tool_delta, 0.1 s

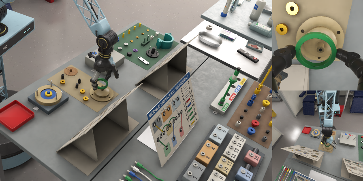R 14 1148 1299, 0 100 -1, 56 0 83, 73, tips 0 -53 176, 30 103 173, 0 43 175, -30 102 173. Base. Camera 1239, 12 67 74, 98 -18 0

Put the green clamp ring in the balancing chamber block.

R530456484500500500485t500520497i500505496m500471492r500496502 B500500500
